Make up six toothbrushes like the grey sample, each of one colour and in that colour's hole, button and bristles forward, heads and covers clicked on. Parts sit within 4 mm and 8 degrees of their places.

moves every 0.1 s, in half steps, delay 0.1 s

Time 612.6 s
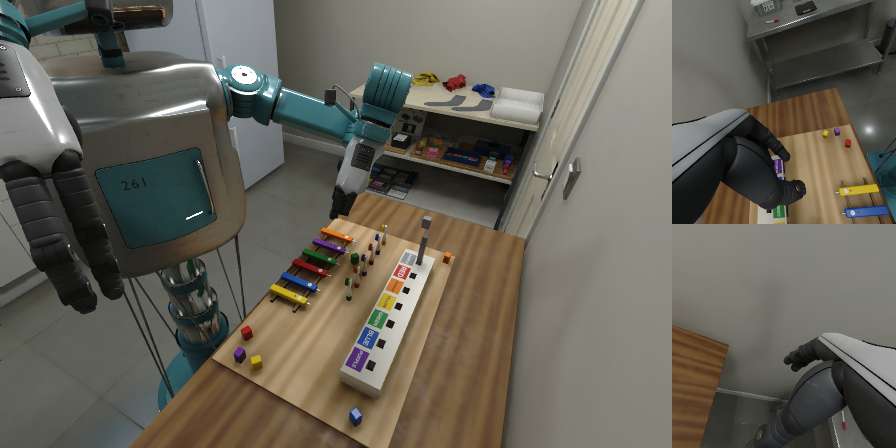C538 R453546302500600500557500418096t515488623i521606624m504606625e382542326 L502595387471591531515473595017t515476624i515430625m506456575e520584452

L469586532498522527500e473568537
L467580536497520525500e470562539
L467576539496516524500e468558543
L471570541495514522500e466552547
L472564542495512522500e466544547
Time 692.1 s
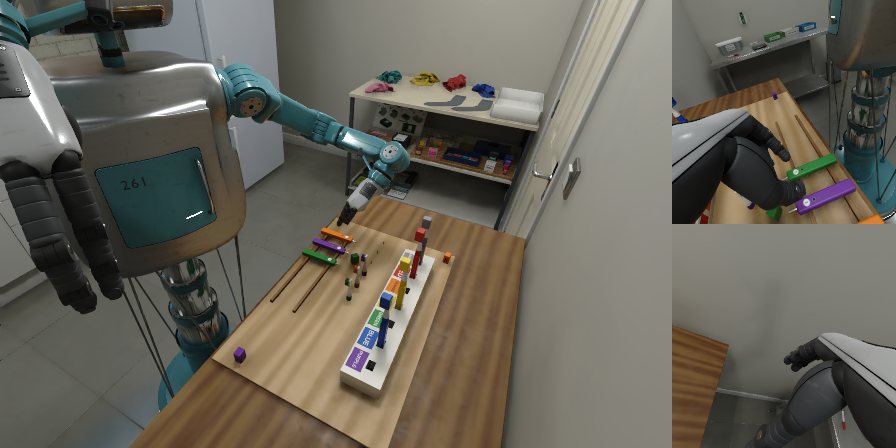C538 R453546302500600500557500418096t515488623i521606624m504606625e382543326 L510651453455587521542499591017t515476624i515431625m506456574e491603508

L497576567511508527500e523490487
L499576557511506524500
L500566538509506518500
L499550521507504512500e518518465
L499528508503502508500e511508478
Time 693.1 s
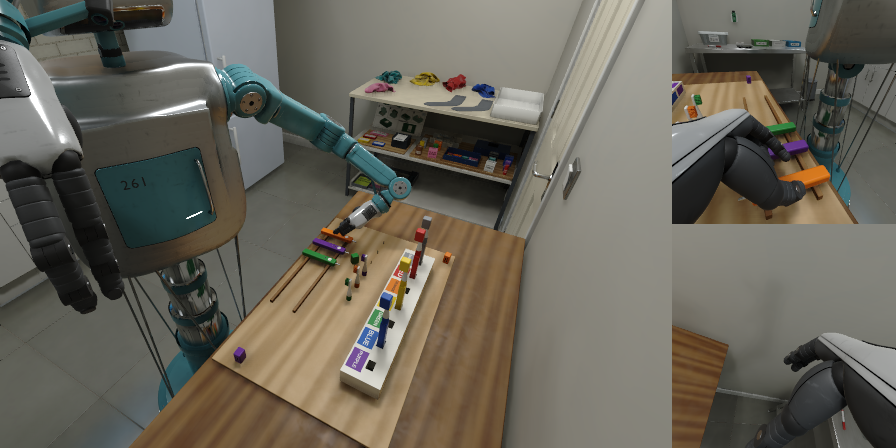C538 R453546302500600500557500418096t515488623i521606624m504606625e382543326 L509670466439573532547500588017t515476624i515431625m506456574e497605499

L500536497t501496500i500505500
L500532500i500505500
L500520500t500496500i500505500
Lt500497500i500505500
Lt500497500i500505500
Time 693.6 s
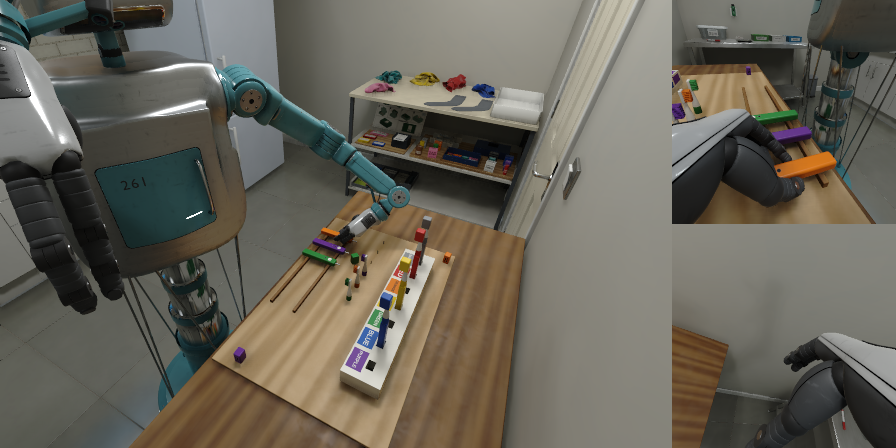C538 R453546302500600500557500418096t515488623i521606624m504606625e382543326 L509677466440573533547499588010t515471624i516437626m507456574e497609496

L500496500499500498500t500498500i500503499
L503484498498500494500t500492498i501509497m500500498
L508470494494500489500t501485496i502514495m500500497
L515456483488500479500t502483495i503515495m500500497
L524450473485500471500t502483495i503516495m500500497
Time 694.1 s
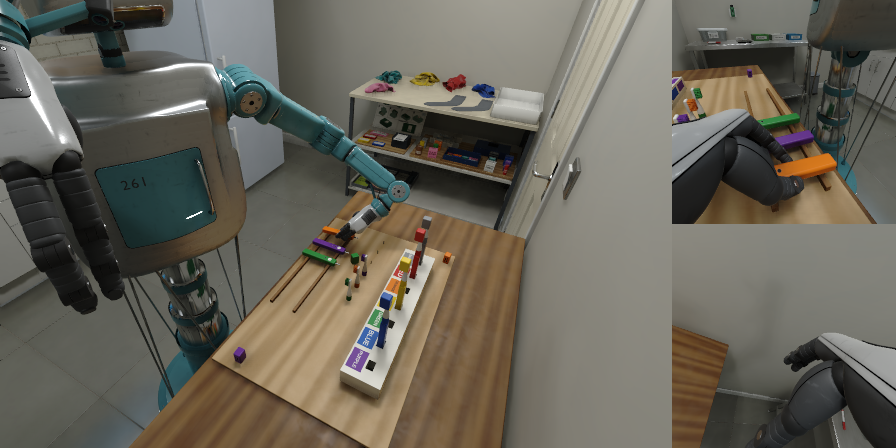C538 R453546302500600500557500418096t515488623i521606624m504606625e382543326 L511671464447579529547499588007t515470624i516439625m507456572e496605501

L531452462482500468500i503516494m500500497
L538458457481500467500m500500497
L538464455483500465500m500500497
L538466455483500465500
L537470453481500467500t502483495m500500497
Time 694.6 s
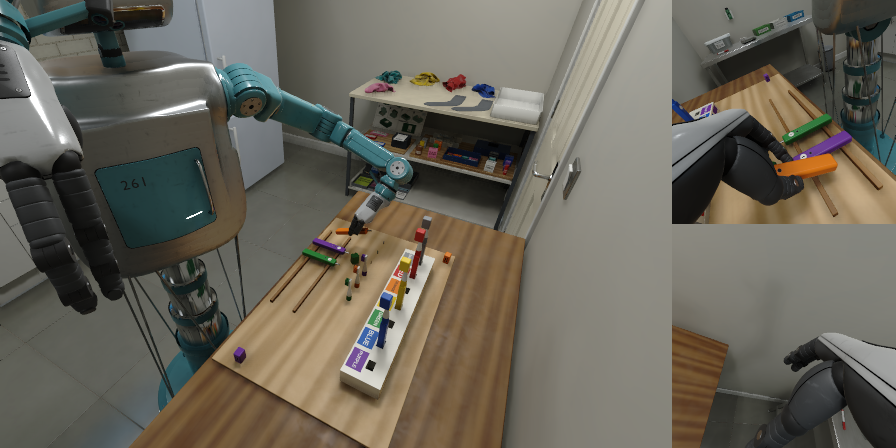C538 R453546302500600500557500418096t515488623i521606624m504606625e382543326 L520662454471594517547499588007t515470624i516440625m507456568e495600507

L537472450481500467500
L537476450483500465500m500500497
L537478447481500464500
L536480446480500465500
L536482446481500467500m500499499
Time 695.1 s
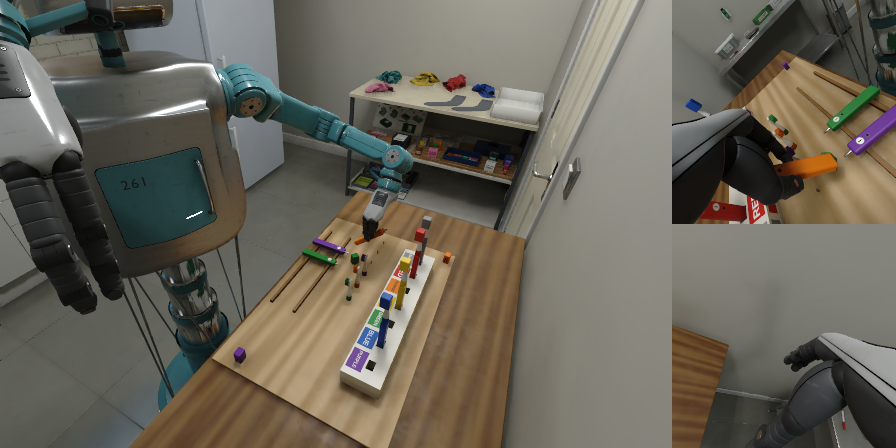C538 R453546302500600500557500418096t515488623i521606624m504606625e382543326 L532655438506600498546499589007t515470624i517440625m507456564e493602507

L535486444483500465500
L534488443483500465500
L531490442480500465500
L531494442480500465500
L530498441483500465500
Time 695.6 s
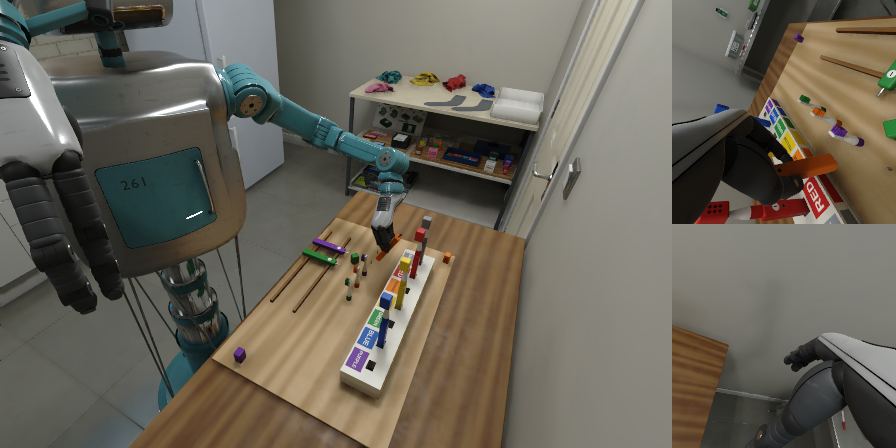C538 R453546302500600500557500418096t515488623i521606624m504606625e382542326 L541652424533593483546500589008t515470624i517440625m507455563e492606504

L528500439483500465500
L524506437483500465500
L524512440481500467500
L518516452485500471500
L511518468489500480500
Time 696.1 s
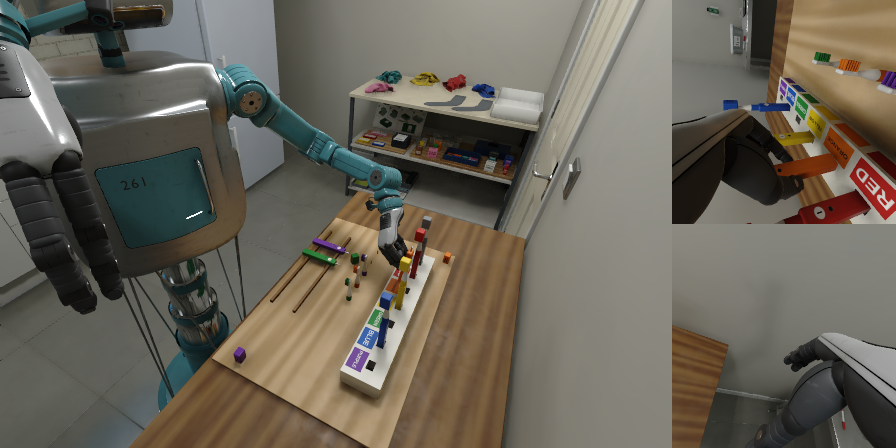C538 R453546302500600500557500418096t515488623i521606624m504606625e382543326 L550653406561573469546500589008t515470624i517440625m507455563e488616496

L506512485494500489500
L502504496t503483495i502515495
hold
hold
hold
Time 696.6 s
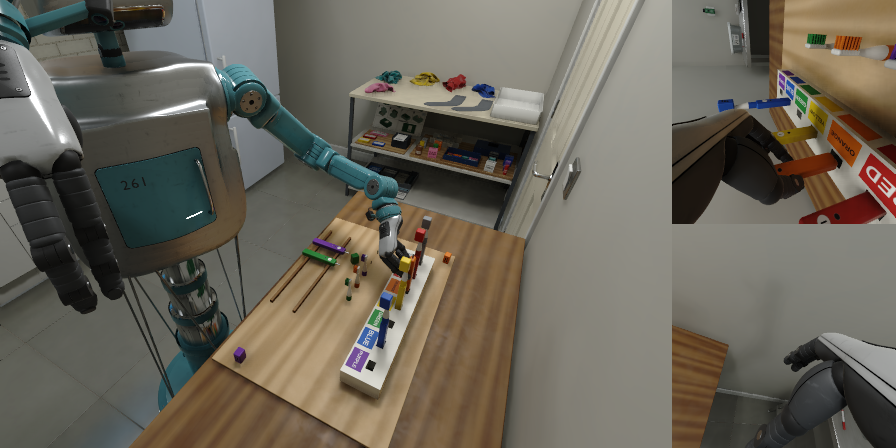C538 R453546302500600500557500418096t515488623i521606624m504606625e382543326 L550654404564569467546500589007t516470624i517439626m507455563e487618494

L500502500497500502500
L500504500495500504500
L500508500
L500510500
L500512500
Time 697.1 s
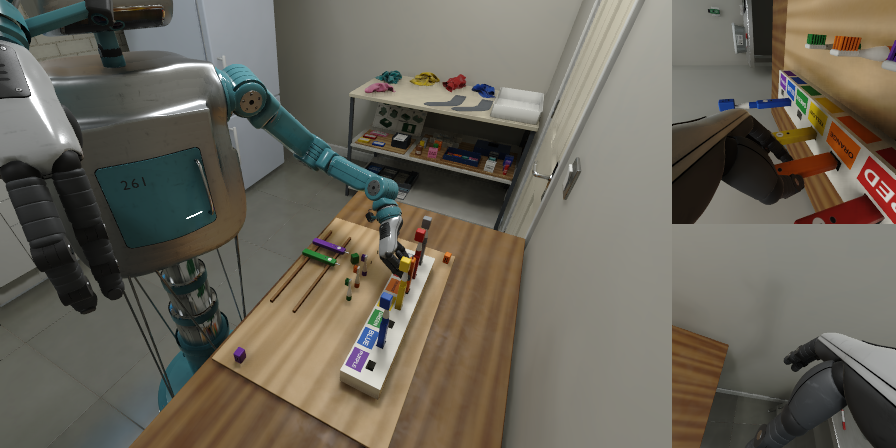C538 R453546302500600500557500418096t515488623i521606624m504606625e382543326 L550655404563570465546503589007t516470624i517439626m507455563e487618494

L500512500
hold
hold
hold
L500514500
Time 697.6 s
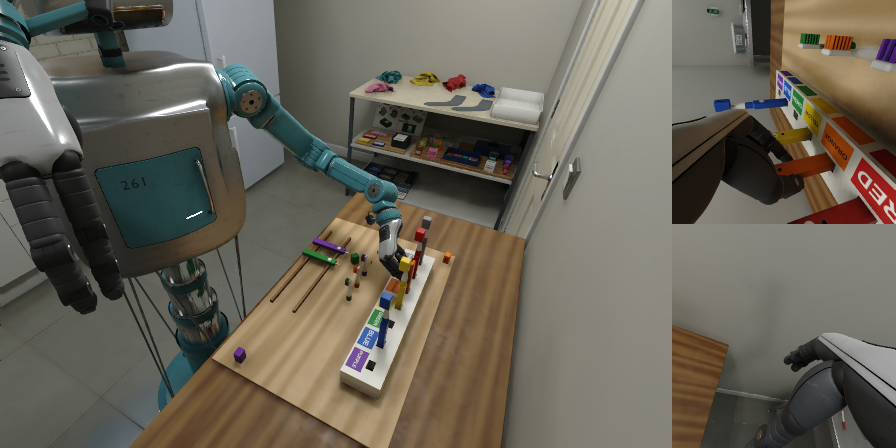C538 R453546302500600500557500418096t515488623i521606624m504606625e382543326 L550657404563570465546502589007t516470624i517439626m507455563e486619494

L500526500
L500528500
L500522500t502487496i501512496
L500514500t500496499i500504499
Lt500501500i500499500
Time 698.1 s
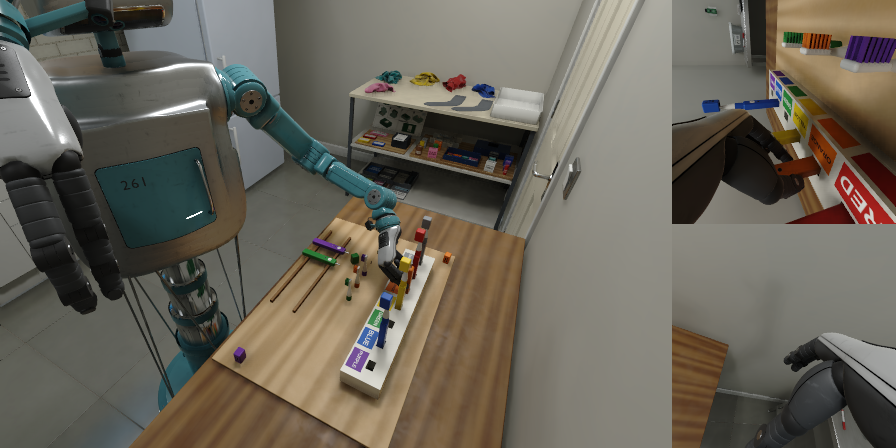C538 R453546302500600500557500418096t515488623i521606624m504606625e382543326 L551663404563570465546502589008t516470624i516439626m507455563e485621492

Lt500501500i500499500
Lt500502500i500499500
Lt500502500i500498500
hold
hold
L497498502500498503500t500501500i500497500m500501505
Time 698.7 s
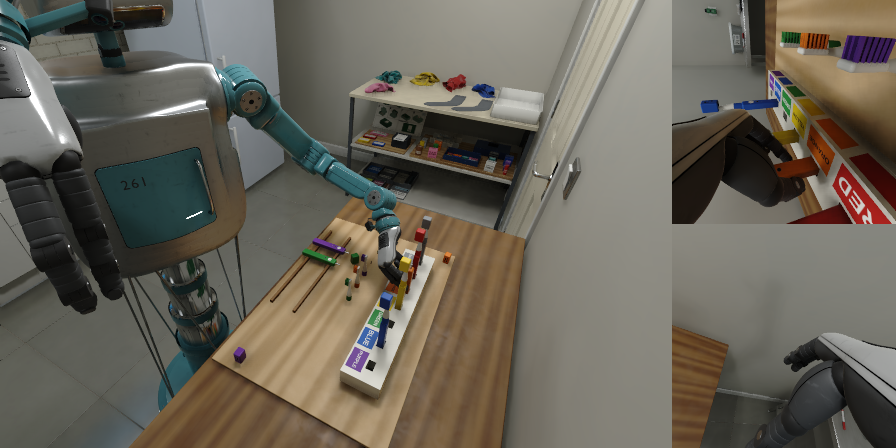C538 R453546302500600500557500418096t515488623i521606624m504606625e382543326 L550663404563570466546502589012t516473624i516435626m507455563e485621492

L486486508499494506500i499497500m500502507
L474472516498488507500t499501500m500502507
L460452530497480512500m499500506
L450436540495474517500
L452426546495470519500t500501500m500500502
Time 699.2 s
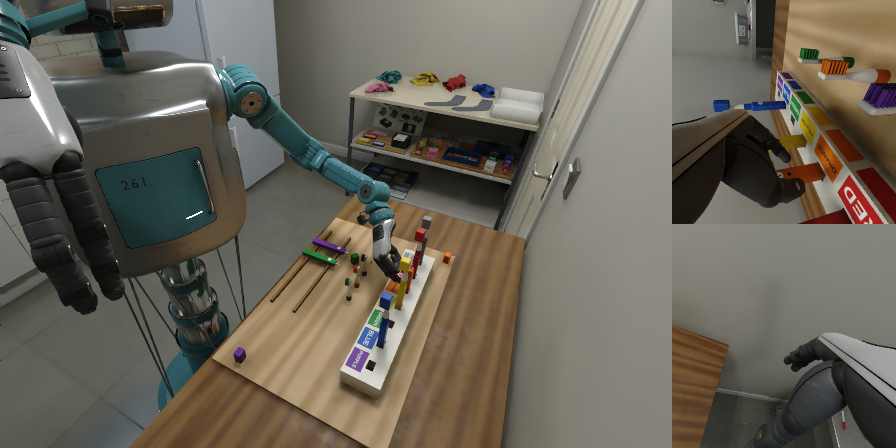C538 R453546302500600500557500418096t515488623i521606624m504606625e382543326 L544655409561574471535507593014t515474624i515432626m506457572e479619500

L460422550495468519500m500500502e453502527
L473418552495468519500e463500521
L485416555496468521500m500499501e479494519
L503418559496470521500e498488514
L521424562496470521500
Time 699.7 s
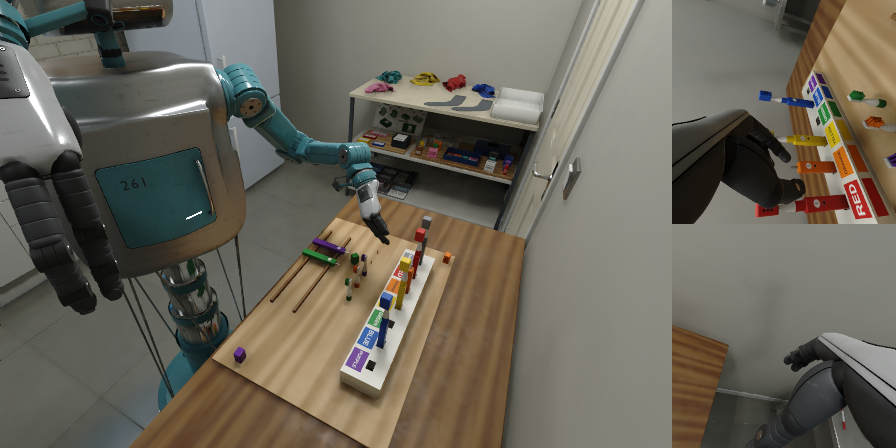C538 R453546302500600500557500418096t515488623i521606624m504606625e382543326 L536636422555582483509514599015t515474624i515432626m506457574e471619506

L546436561495468519500
L565452556495468519500
L584478548497468518500
L594502541497470518500
L596522531497468518500
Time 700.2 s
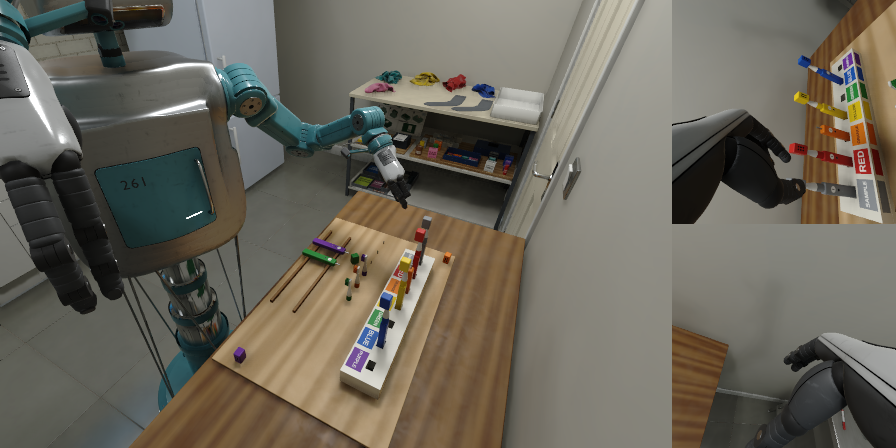C538 R453546302500600500557500418096t515488623i521606624m504606625e382543326 L549623437542591494478517596015t515474624i515432626m506456574e479614507

L594538522497468518500
L591552515497468518500
L587562510497470518500
L581570505497470518500
L574576503497468518500
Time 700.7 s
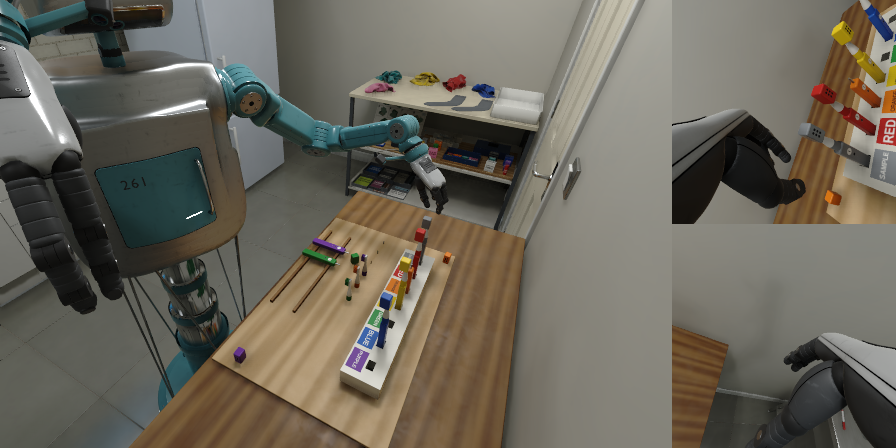C538 R453546302500600500557500418096t515488623i521606624m504606625e382543326 L572633443525597500449514585015t515474624i515432626m506456574e492610500

L565584502497468518500
L558590500495470517500
L547594498495470517500
L536594497495470517500
L523580497498476514500
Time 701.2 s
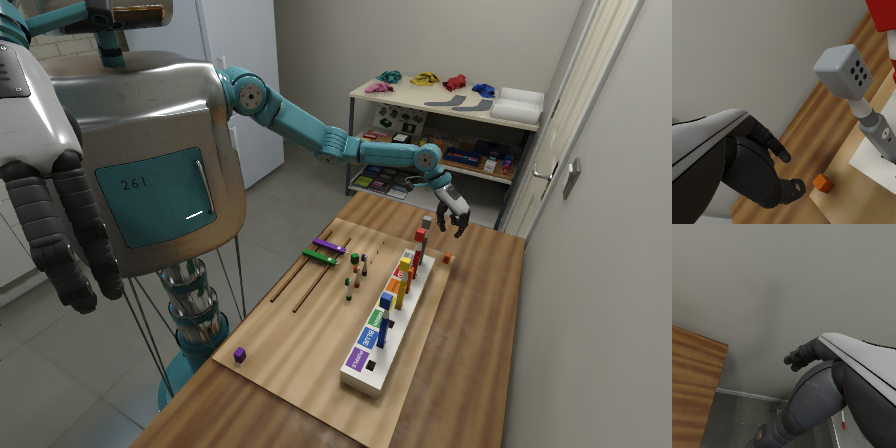C538 R453546302500600500557500418096t515488623i521606624m504606625e382543326 L589657444506600500424504564015t515474624i515432626m506456574e503610483

L510560497499484508500
L504532499500492503500
hold
hold
hold
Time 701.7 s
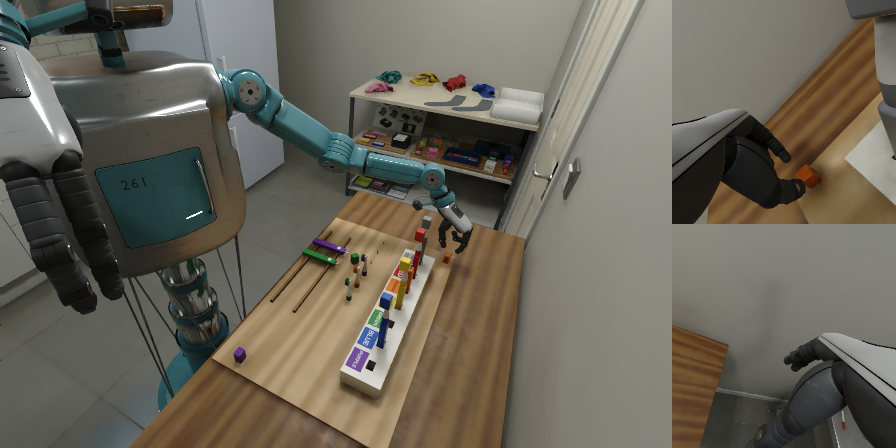C538 R453546302500600500557500418096t515488623i521606624m504606625e382542326 L591668443500600499417500556015t515474624i515432626m506456574e504610478

L500516497
L499532498501502502500t500498500i500505499
L499538498t500495500i500507499
L499532498i500506500
L499518498t500496500i500504500
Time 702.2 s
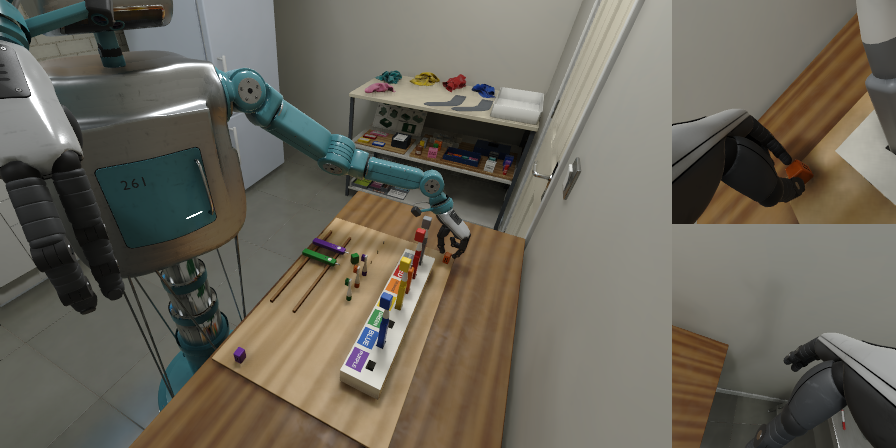C538 R453546302500600500557500418096t515488623i521606624m504606625e382543326 L591674443499600500418499557010t515471624i515437625m506456574e505611475

L500502500t500496500i501505500
L500478500502506499500t500501500i500501500
L500452497502512499500t501487496i502514495m500500498
L501422494500522500500t503472489i505527487m500500497
L498398488498530501500t505463482i508535480m500500497
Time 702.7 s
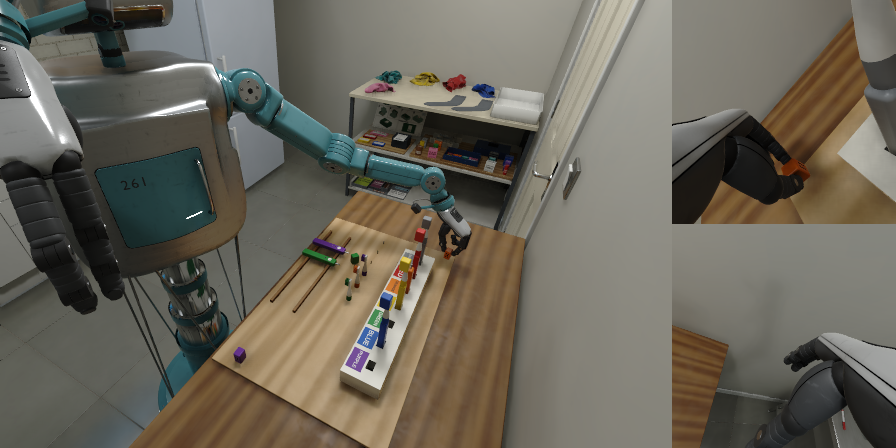C538 R453546302500600500557500418096t515488623i521606624m504606625e382543326 L591668443500600501421500562005t515469624i516441625m506456573e505610476

L493388482500536500500m500500497
L487388474500538500500t504463482i507535480m500500497
L478392469498538501500m500500497
L469396464498536501500m500500497
L455406459500536500500
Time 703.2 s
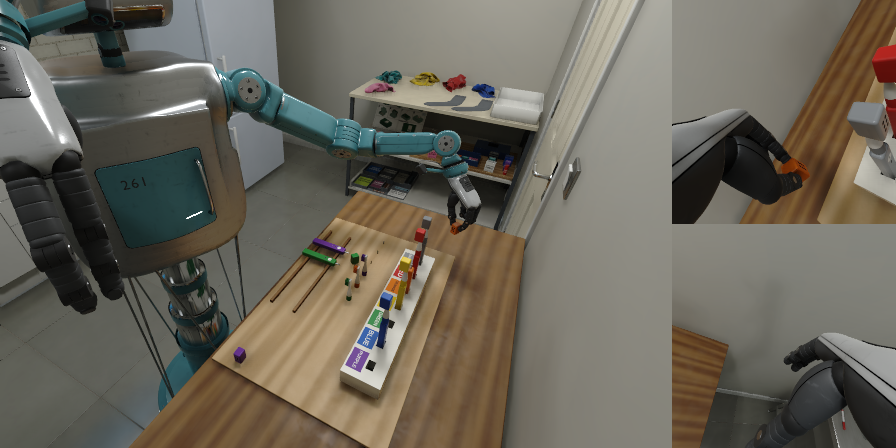C538 R453546302500600500557500418096t515488623i521606624m504606625e382542326 L588640436500600500445500584004t515467624i516442625m506456569e510601481

L440416456500536500500t506464482i507535480m500500497
L421434455500536503500
L407452457500536503500m500500497
L396474460500538503500
L392492463498538501500
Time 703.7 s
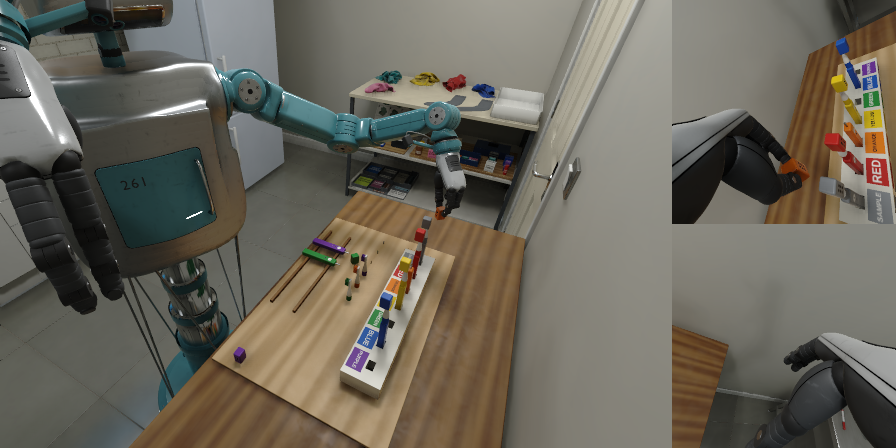C538 R453546302500600500557500418096t515488623i521606624m504606625e382542326 L565621424501600501479499598004t514467624i516441625m507456564e509600485

L391512469498536501500m500499498e469540509
L392526473500536503500e465544507
L394542479500536503500
L399554483500536503500
L408568487500536503500
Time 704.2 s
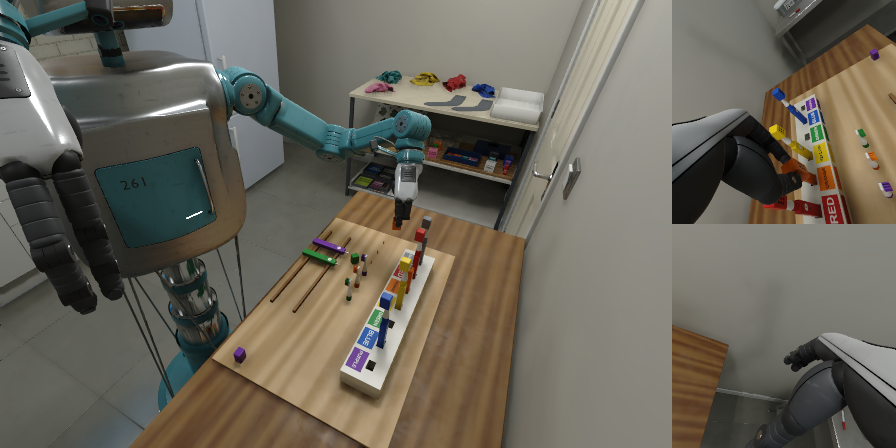C538 R453546302500600500557500418096t515488623i521606624m504606625e382542326 L537629418501600501512499599004t514467624i516441625m507455562e500610488

L416578488500536503500
L431590491498536501500
L448596495500536500500
L466584499500530500500
L482562499500520500500
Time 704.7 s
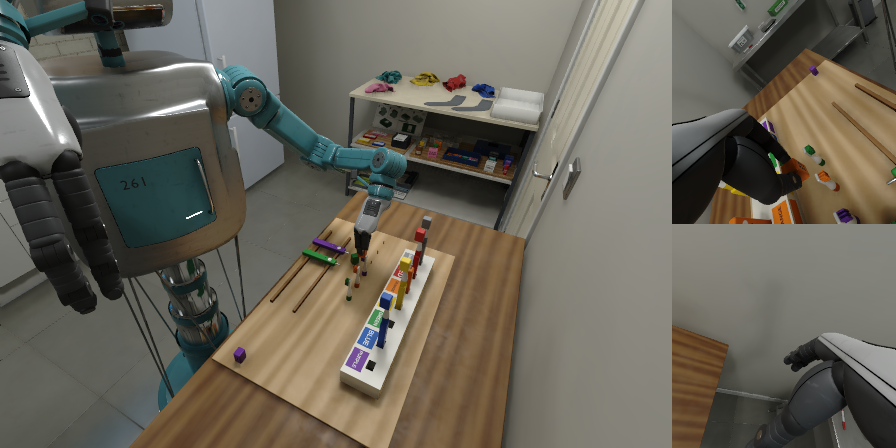C538 R453546302500600500557500418096t515488623i521606624m504606625e382542326 L521651416501600500543500590004t514467624i516441625m507455562e491618490

L494534499500510500500
hold
L500500500
hold
hold
L500500500500498503500t507464482
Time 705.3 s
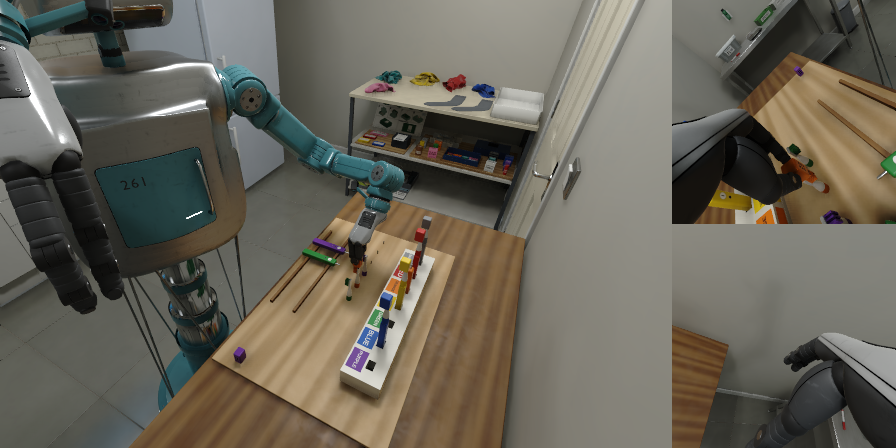C538 R453546302500600500557500418096t515488623i521606624m504606625e382542326 L520655416501600500547500588004t514467624i516441625m507455562e490619490

L500502500499496506500
L502502499499494506500
L500502500498494504500
L500506500500496503500
L500510500
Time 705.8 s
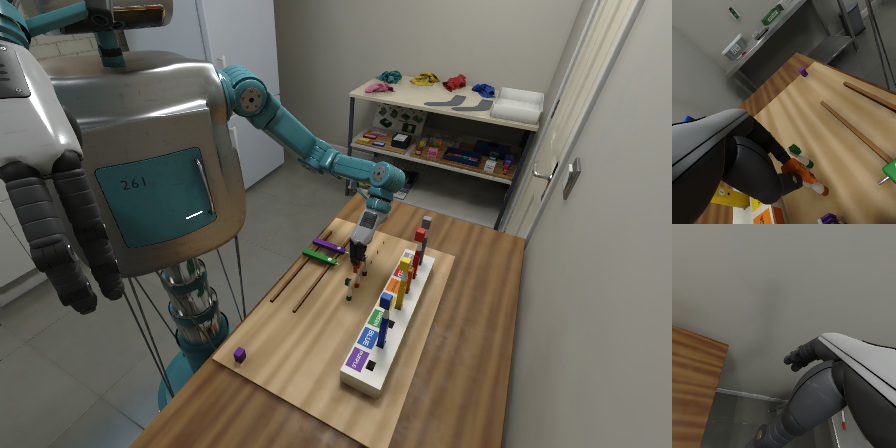C538 R453546302500600500557500418096t515488623i521606624m504606625e382542326 L520656416497600500543502590004t515467624i516442625m507455562e489619489

L500512500
L500512500
L500508500
hold
hold
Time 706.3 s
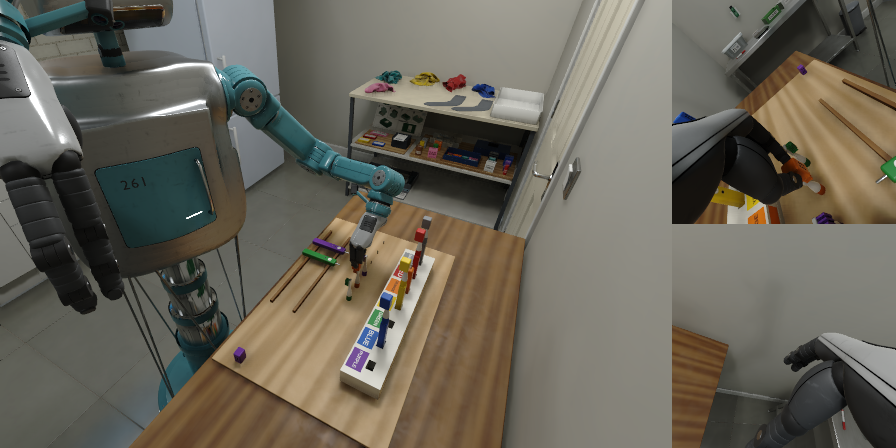C538 R453546302500600500557500418096t515488623i521606624m504606625e382542326 L520658416497600500543502590004t515467624i516442625m507455562e489620489

L500516500
L500534500
L501538502
L501532502
L498520501
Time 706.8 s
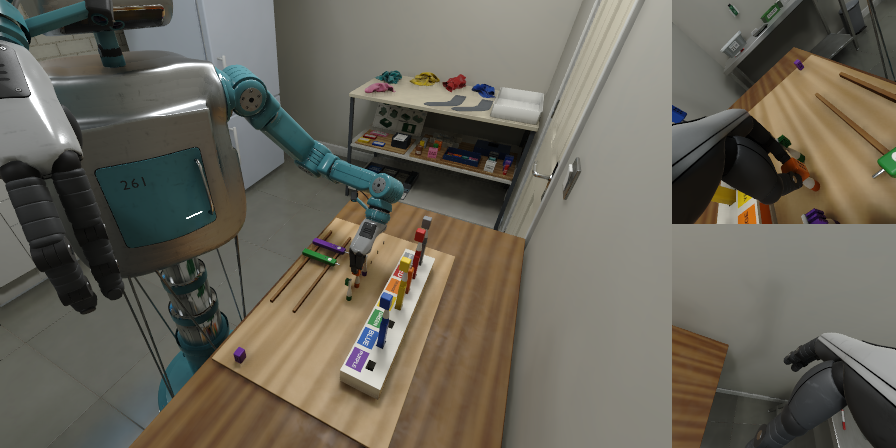C538 R453546302500600500557500418096t515488623i521606624m504606625e382542326 L520664416497600499543502590004t516467624i516441625m507455562e488621488

Lt504464482
L500518503
hold
L498514501
L498498501e496506498
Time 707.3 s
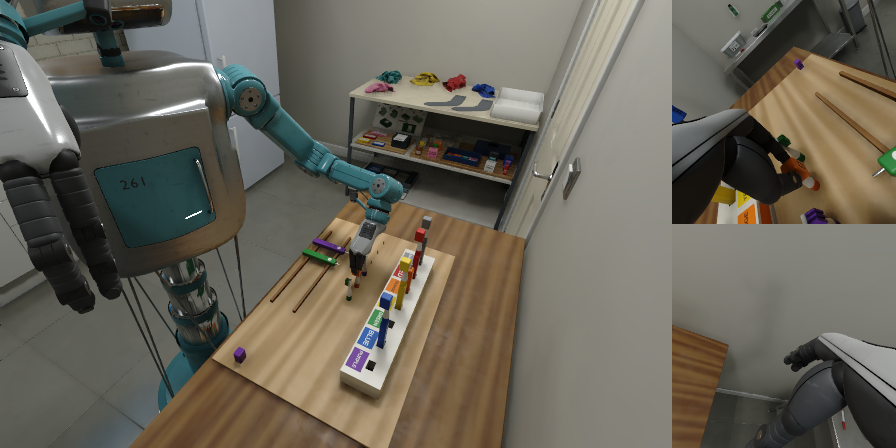C538 R453546302500600500557500418096t515488623i521606624m504606625e382543326 L520664416497600499543502590004t515467624i516441625m507455562e488621489

L500478500
L511448494
L523422490
L540414483
L558416477
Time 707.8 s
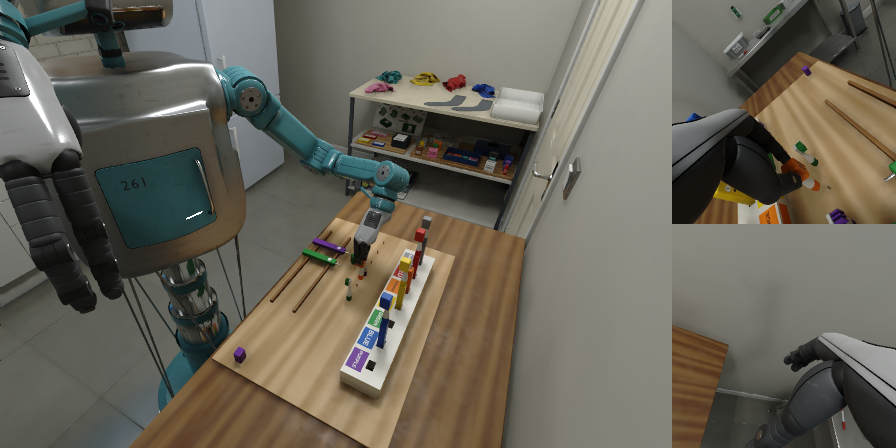C538 R453546303500600500557500418096t515488623i521606624m504606625e382543326 L524650414497600500543502590004t515467624i516441625m507455562e494617486

L570420472
L576426470
L578430469
L578438469
L566458473
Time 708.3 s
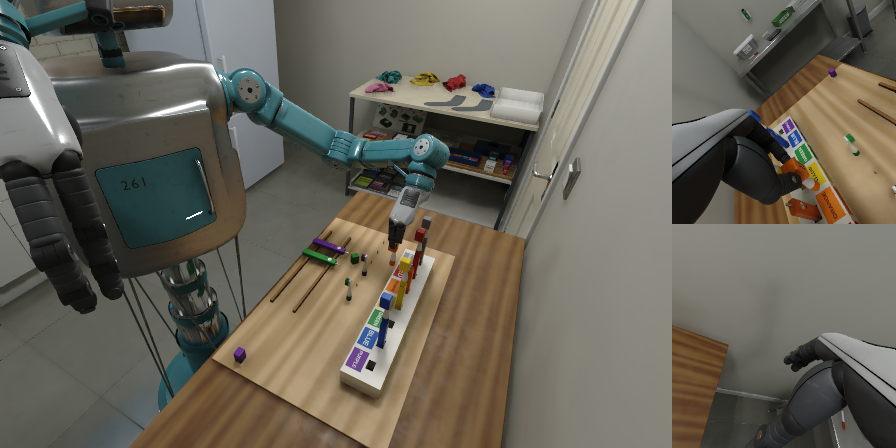C538 R453546302500600500557500418096t515488623i521606624m504606625e382543326 L542632407496600500543502590004t515467624i516441625m507455562e508607475

L549478479
L526492487
hold
hold
L500500500499498498500
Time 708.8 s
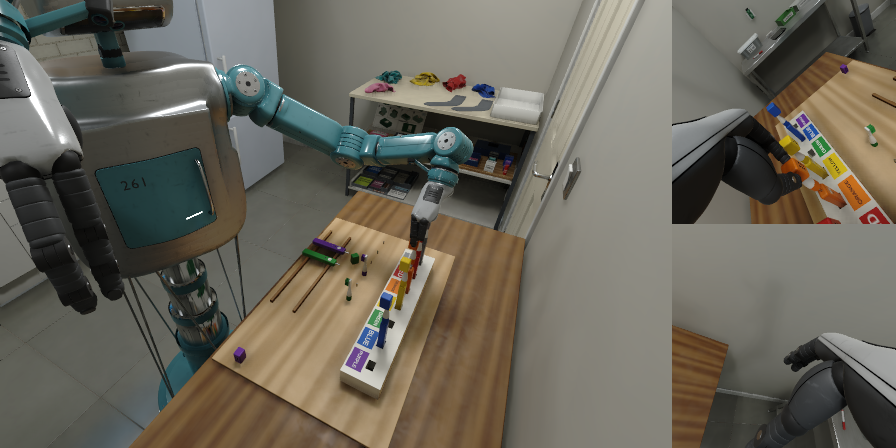C538 R453546302500600500557500418096t515488623i521606624m504606625e382543326 L551628403496600500543502590004t515467624i516441625m507455562e514601466

hold
hold
hold
L500502503500502497500
L500506503
L501508502
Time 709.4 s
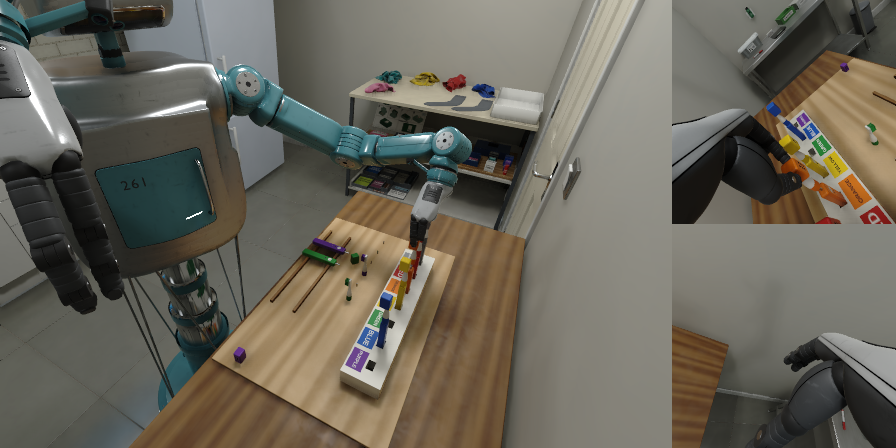C538 R453546302500600500557500418096t515488623i521606624m504606625e382543326 L551628404498600499543501590004t515467624i516441625m507455562e513601466

L500510500
L500512500
L500510500
hold
hold
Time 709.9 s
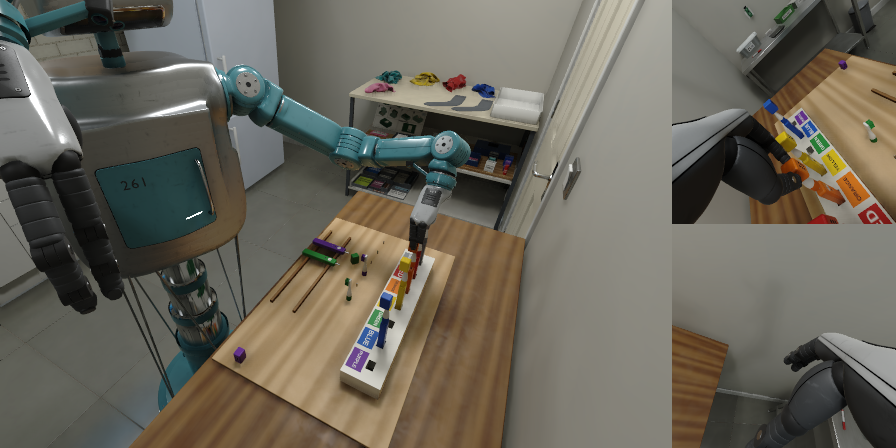C538 R453546302500600500557500418096t515488623i521606624m504606625e382543326 L551630404498600499543501590004t515467624i516441625m507455562e513602466

L500514500
L501528502
L500536503
L501538504
L501538504
hold
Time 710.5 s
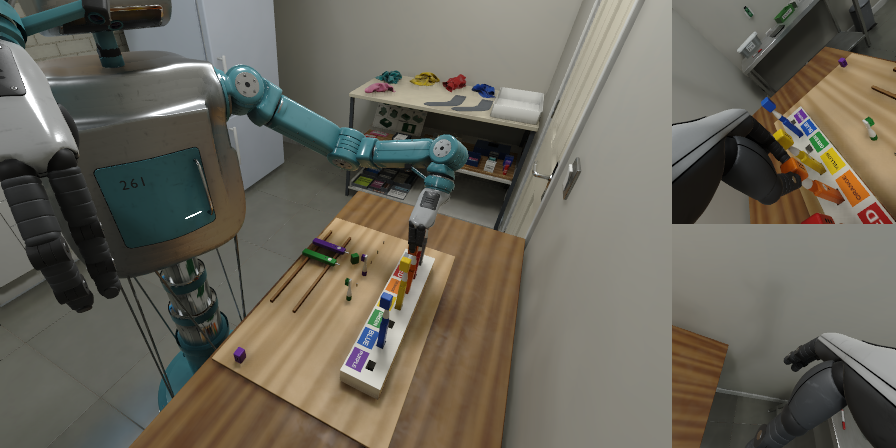C538 R452546303500600500557500418096t515488623i521606624m504606625e382543326 L551633404499600498543502590004t514467623i516441625m507455562e512603467

L501528502
hold
L501526502
L500514500
L499500498t504473488i506528486
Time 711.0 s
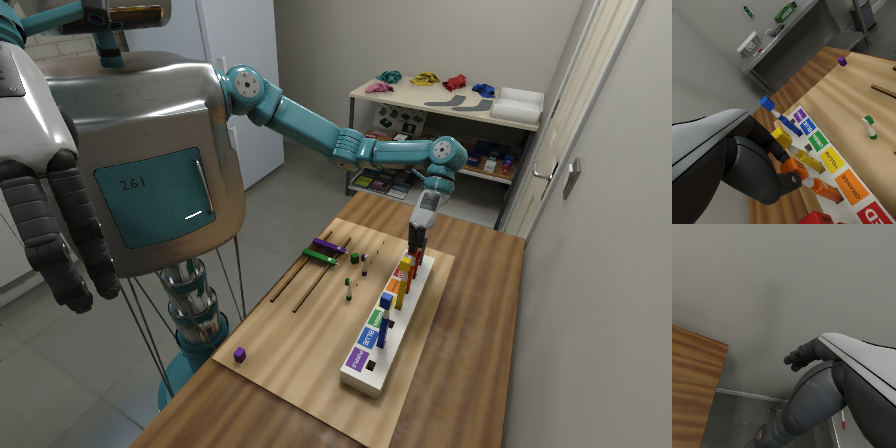C538 R453546302500600500557500418096t515488623i521606624m504606625e382543326 L551633404499600499543502590004t514467623i516441625m507455562e512603467

L499500498t501490497i502510497
L500500500t500501500i500499500
hold
Lt500501500i499499500
Lt500501500i499498500
